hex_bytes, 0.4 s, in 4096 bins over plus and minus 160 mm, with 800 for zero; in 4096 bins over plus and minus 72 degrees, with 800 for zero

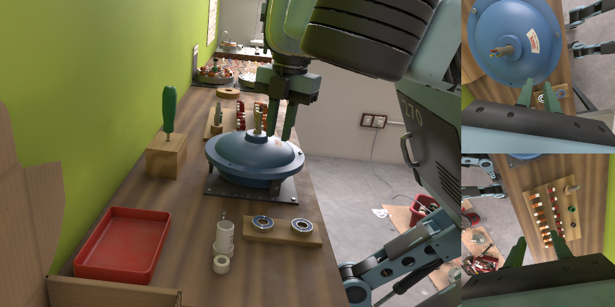R 142 135 1016, 0 100 -1, -99 0 10, 50. L 117 238 641, -1 100 1, 84 2 -54, 22. Base. Camera 387, 4 42 91, 100 -9 0

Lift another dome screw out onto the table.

8008008008008008008C0B8289A831800806CBACC9800800800
